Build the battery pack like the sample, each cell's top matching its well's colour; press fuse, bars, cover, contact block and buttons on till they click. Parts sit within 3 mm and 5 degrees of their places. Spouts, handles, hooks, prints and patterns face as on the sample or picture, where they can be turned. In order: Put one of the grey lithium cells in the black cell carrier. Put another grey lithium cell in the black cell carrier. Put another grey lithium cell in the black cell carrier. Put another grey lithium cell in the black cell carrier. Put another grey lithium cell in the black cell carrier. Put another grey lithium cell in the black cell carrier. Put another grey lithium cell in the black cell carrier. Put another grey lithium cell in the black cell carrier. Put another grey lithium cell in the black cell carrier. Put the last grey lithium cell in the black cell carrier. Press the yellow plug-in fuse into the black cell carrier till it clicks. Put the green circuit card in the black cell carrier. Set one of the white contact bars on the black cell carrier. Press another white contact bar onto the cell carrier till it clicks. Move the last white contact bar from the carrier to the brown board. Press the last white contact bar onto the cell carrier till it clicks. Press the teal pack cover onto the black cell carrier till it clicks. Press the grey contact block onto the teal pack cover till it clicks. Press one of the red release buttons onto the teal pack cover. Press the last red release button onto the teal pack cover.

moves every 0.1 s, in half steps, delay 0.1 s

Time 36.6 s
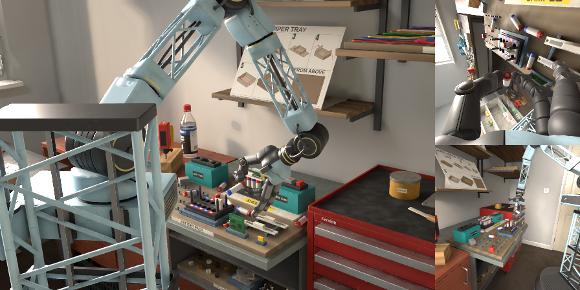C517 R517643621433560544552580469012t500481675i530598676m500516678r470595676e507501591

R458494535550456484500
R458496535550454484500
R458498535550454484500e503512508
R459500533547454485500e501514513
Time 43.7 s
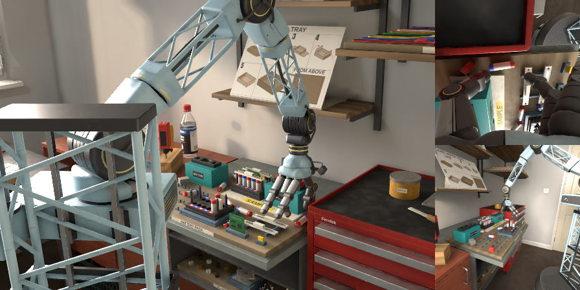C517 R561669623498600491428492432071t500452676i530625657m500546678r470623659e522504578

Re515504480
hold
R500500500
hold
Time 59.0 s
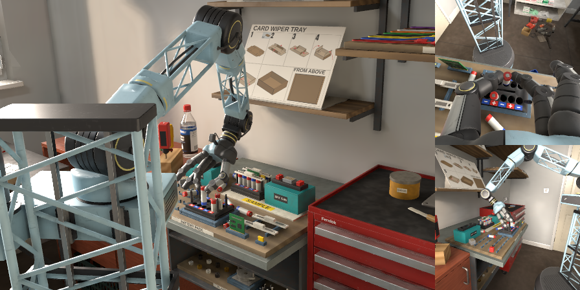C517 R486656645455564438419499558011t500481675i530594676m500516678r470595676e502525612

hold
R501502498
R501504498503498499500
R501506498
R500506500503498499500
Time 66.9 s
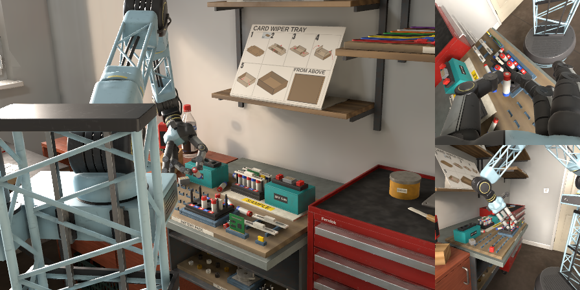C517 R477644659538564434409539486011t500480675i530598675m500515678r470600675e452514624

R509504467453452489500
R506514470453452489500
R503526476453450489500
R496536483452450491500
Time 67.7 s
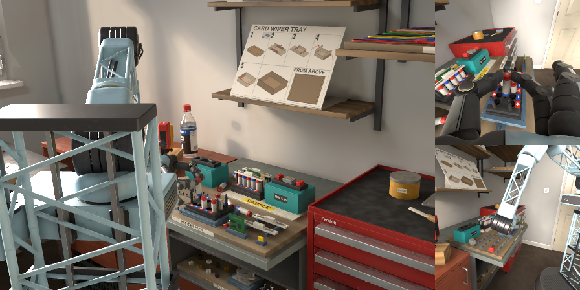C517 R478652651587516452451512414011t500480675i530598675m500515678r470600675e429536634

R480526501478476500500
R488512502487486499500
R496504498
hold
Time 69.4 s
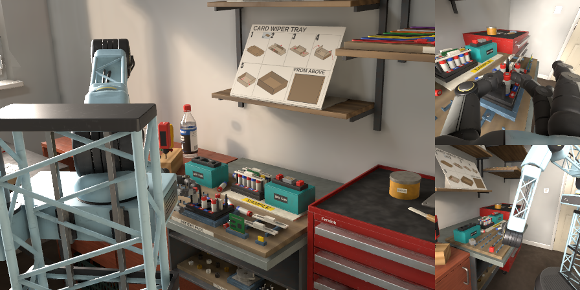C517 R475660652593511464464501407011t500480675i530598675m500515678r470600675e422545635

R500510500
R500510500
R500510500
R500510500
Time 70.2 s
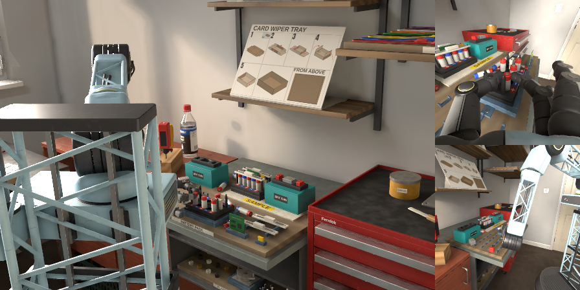C517 R475665652593511464464501407011t500480675i530598675m500515678r470600675e422549636

hold
hold
Rt500508497m500487495
Rt500501500m500499500
Rt500499500m500501500
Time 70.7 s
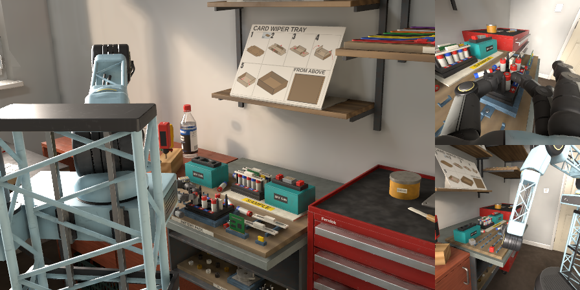C517 R475665652593511464464501407012t500480675i530598675m500516678r470600675e422549636

hold
Rt500499499m500500499
Rt500499499m500500499
Rt500497500m500502500
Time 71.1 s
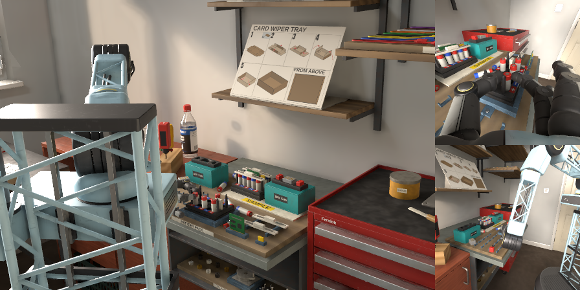C517 R475665652593511464464501407016t500479675i530598675m500518678r470600675e422549636

Rt500497500m500502500
R500482500502502501500t500498500
R501452503503504499500i500511494m500502500r500510494
R505434509510512497500t500498501i500516490m500504500r500517489
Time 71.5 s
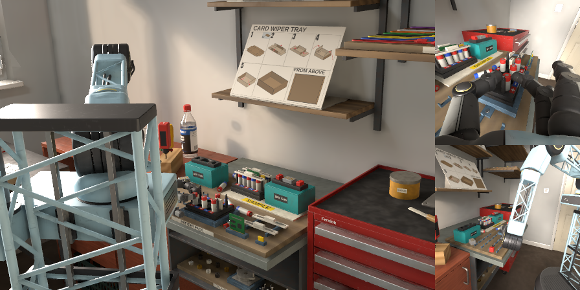C517 R475663652593511464464501407020t500476675i530598675m500520678r470600675e422547636

R510434517517526494500i500515490r500518488e531462493
R517444528525538491500i500512491r500515489
R522458535531548489500i500512490r500509492
R522468537536552486500t500499500i500510492m500501500r500506495
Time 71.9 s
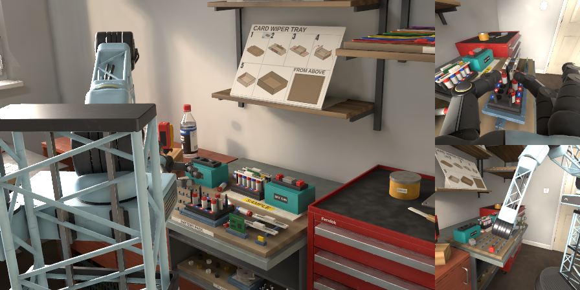C517 R476650655586513450449514415025t500475676i530614665m500523678r470618663e427539635

R524476538538554487500r500505496
R524480538538554487500r500503497
R526484537536554486500i500501499r500503497
R527484535536554486500
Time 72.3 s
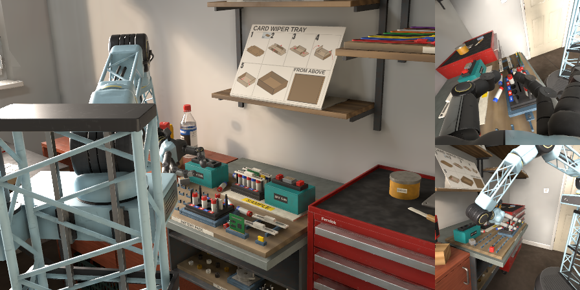C517 R480645663562524426424539448026t500474676i530624657m500524678r470623658e438542636

R528484533536554486500
R526484532538554487500
R526486532538554487500
R526486532538554487500
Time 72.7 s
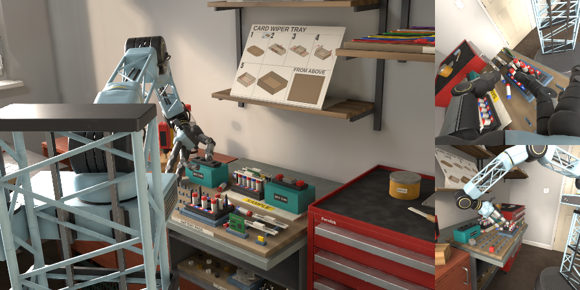C517 R484642669537539416416553488027t500474676i530624657m500524678r470624657e450544636

R527486530538554487500
R527486530537554489500
R527490530537556489500
R527492530538556487500
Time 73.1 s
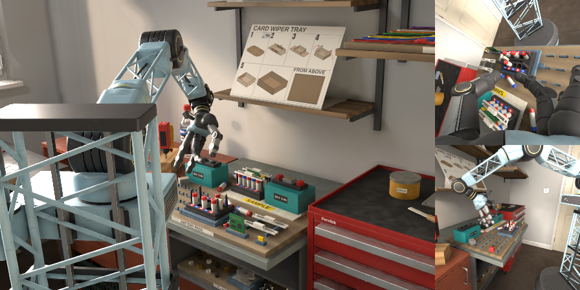C517 R488639677509560420426558535027t500474676i530624657m500524678r470624657e462539633

R525494529538556487500
R527500530535556488500
R528510531533556488500
R529520535533558488500
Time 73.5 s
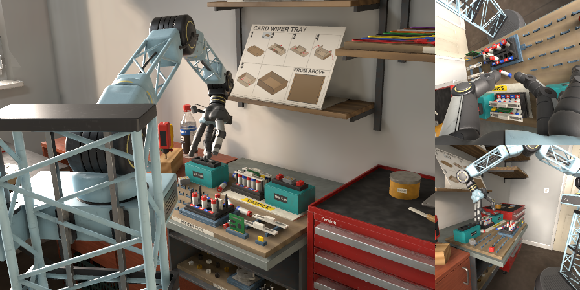C517 R494638685484581443459547578027t500474676i530624657m500524678r470624657e471529627

R530526538531558489500
R533534541530560490500
R538544545528562490500
R540550546525562491500
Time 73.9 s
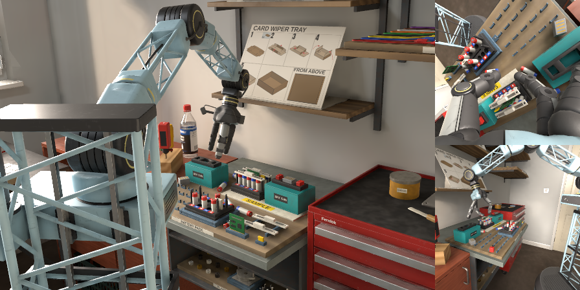C517 R500644694473592472501530596027t500474676i530624657m500524678r470624657e478522622

R541556549523562490500
R543562554521564491500
R543564559520564493500
R541566560520562493500
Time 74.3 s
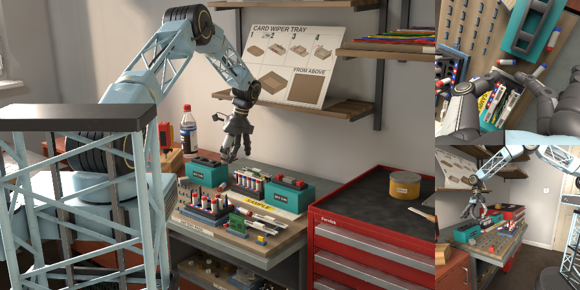C517 R508655706473596500546513588027t500474676i530624657m500524678r470625657e482524621

R538562561517558494500
R529554555515548495500
R522542548512538496500
R511528531507524499500
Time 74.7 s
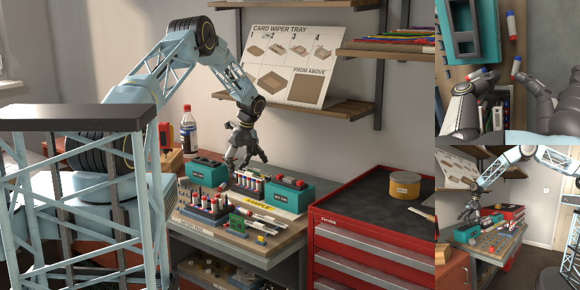C517 R516668720480596521578503562027t500474676i530624657m500524678r470625657e483532625

hold
R499506502503502499500
hold
hold
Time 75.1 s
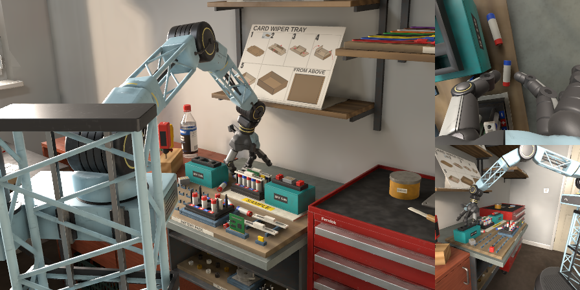C517 R518671724483595526585501553027t500474676i530624657m500524678r470624657e483535626

hold
R498512499
R498522499
R500528500
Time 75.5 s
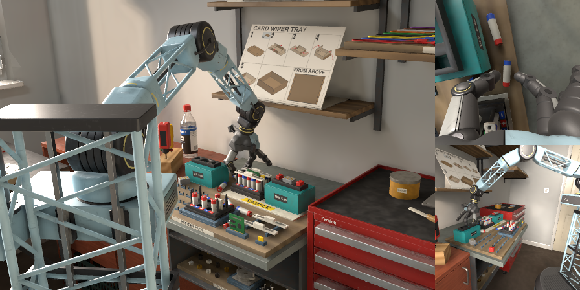C517 R518672724483595526585500553027t500474676i530624657m500524678r470625657e483536626

R500524500t500502500m500499500
R501516498t500505500m500495500
R500508500
Rt500505500m500495500
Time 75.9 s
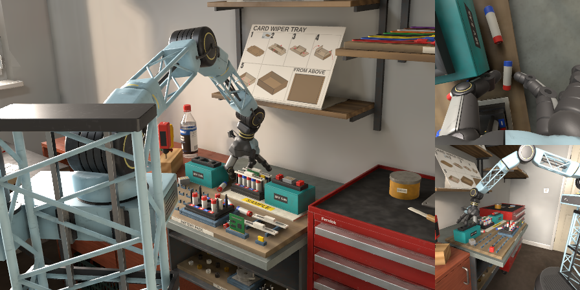C517 R518677724483595526585500553025t500475676i530624657m500523678r470624657e484539627

Rt500505500m500495500
Rt500505500m500495500
Rt500506500m500495500
Rt500506499m500495500
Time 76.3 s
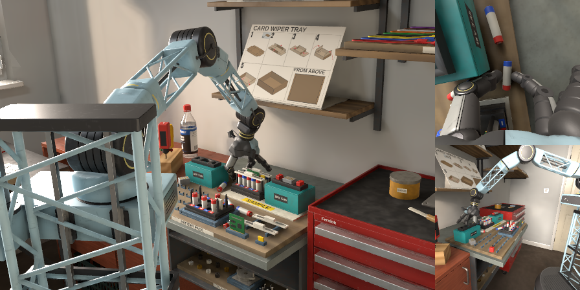C517 R517677724483595526585501553016t500478676i530624657m500517678r470624657e484539627

Rt500502499m500499500
Rt500506498i500498502m500492497r500498502
Rt500511495i500494505m500485493r500493506
R502502501t500515494i500493506m500480491
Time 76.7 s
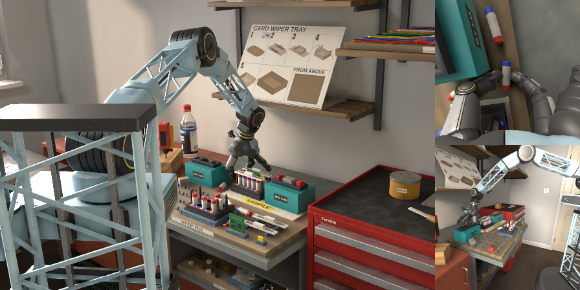C517 R517677724483595526585501553013t500478676i530624657m500515678r470624657e484539627

R502490501t500515494i500492506m500482492r500492506
R503472499i500492506r500492506
R503442493501494498500t500512496i500492506m500485494r500492506e487456488
R502420486503486497500t500508497i500492505m500491496r500492505
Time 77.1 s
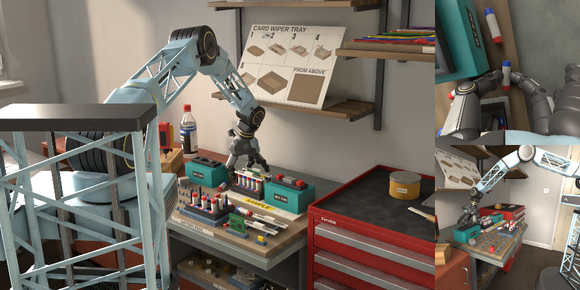C517 R518675724483595526585500553009t500480676i530616664m500513677r470615664e484537626

R491414479506474496500t500507498i500492505m500491497r500492505
R478424474507460494500t500508497i500492505m500489495r500492505
R453438477506446496500t500509497i500492505m500486494r500492505
R430452482505438498500t500510496i500492505m500484493r500492505
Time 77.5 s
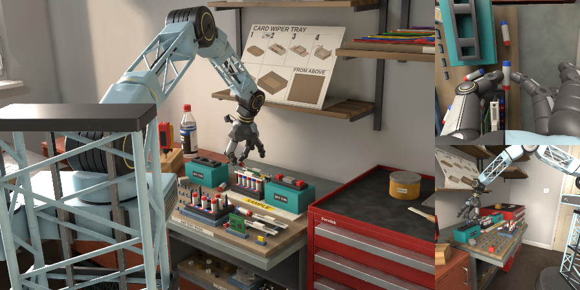C517 R516658720481595527573495568010t500481676i530606670m500514678r470606671e484522620

R415470485503432497500t500512496i500492504m500483493r500494503
R409486485502430496500t500513495m500481491
R405494485500430496500
R405498485500432496500i500497501r500498501
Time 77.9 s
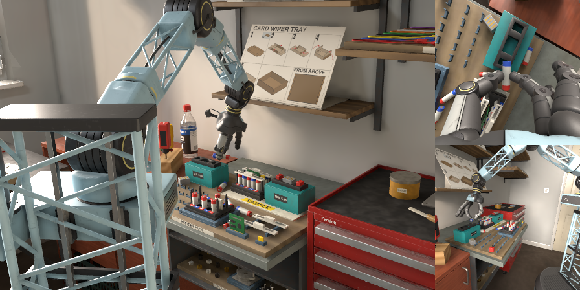C517 R499651716473594519532490594008t500481676i530597675m500513677r470598675e482515617

R405498483498432495500r500497501
R406500481498432495500
R409510478495432496500
R412524477493432495500e453518526
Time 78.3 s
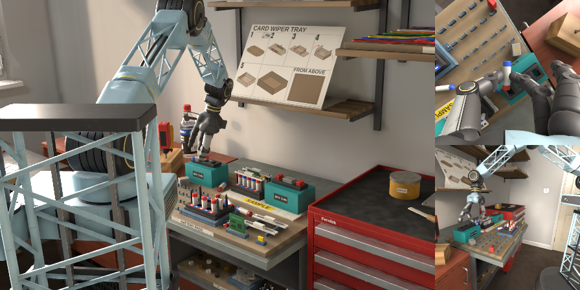C517 R479650711471596504481490598008t500481675i530594676m500513677r470595676e476514619

R423548477491434494500t500509497m500489496
R434568477490440494500t500509497m500489496
R458578485491458494500t500498502i500531481m500506504r500530480
R481552494497480497500t500501502m500503504
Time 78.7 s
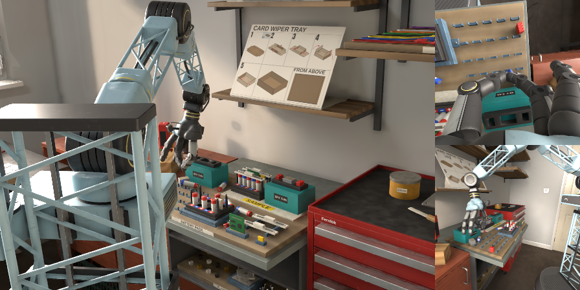C517 R462660705477596485437497578000t500487674i530594676m500505674r470595676e467521625

Rm500501503r500525483
R500498500500500500500t500504500
Rt500505500
Rt500504498i500500501m500493497r500499501
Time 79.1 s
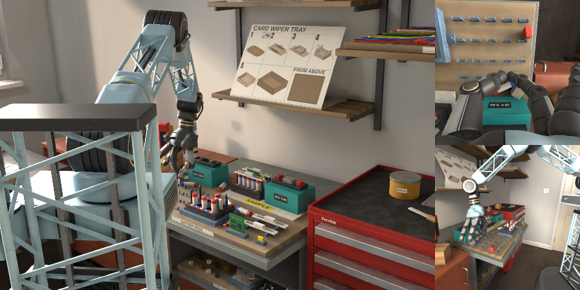C517 R460666705480596482430499572000t500486676i530623658m500508678r470623658e465526628

Rt500507497i500494505m500488495r500493506
Rt500503499i500493506m500494498
Ri500492506r500492506
Rt500502499i500492506r500492506
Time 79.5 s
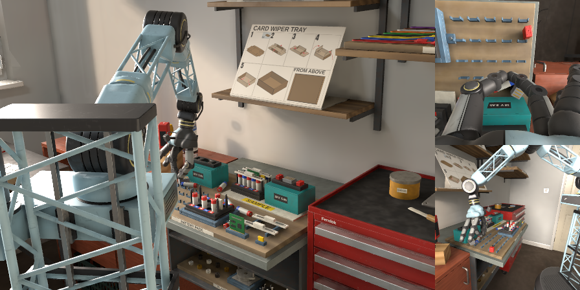C517 R460666705480596482430499572000t500488676i530620661m500507678r470620661e465526628

Ri500492505m500495498r500492505
Ri500494504
Ri500497502m500496498r500497502
R501498498509496493500t500499499i500502499m500500499r500503499
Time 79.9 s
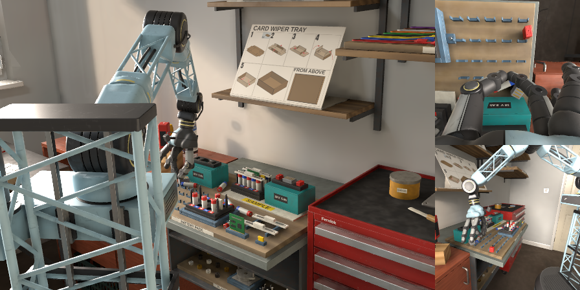C517 R460666705480596482430499572000t500488676i530611667m500507678r470611667e465526628

R503498497522492483500t500492500i500509494m500509500r500508495
R503498497532486474500t500488500i500512491m500515500r500512491
R504500500539484468500t500488500i500511491m500515500r500511491
R505506504542484465500t500492500i500507494m500510500
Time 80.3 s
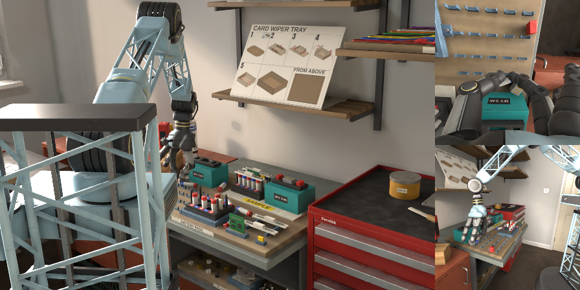C517 R461667705491599494426497567008t500482676i530618663m500514678r470617663e460518625

R505508504543484463500m500504500
R504510506538484466500t500499500
R503508508531488472500e390496499
R503510508525490476500e395510503
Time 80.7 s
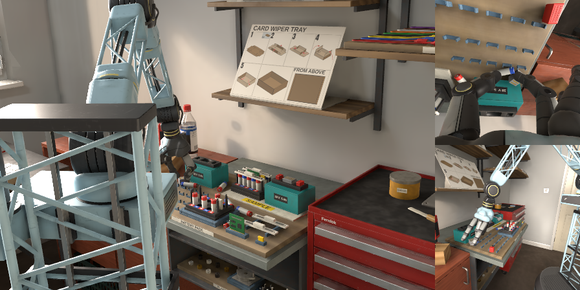C517 R462668706514596524418497557025t500475676i530624657m500523678r470625657e441509622

R502510505521492480500e397520504
R500506504514494486500
R500502504507498492500
hold
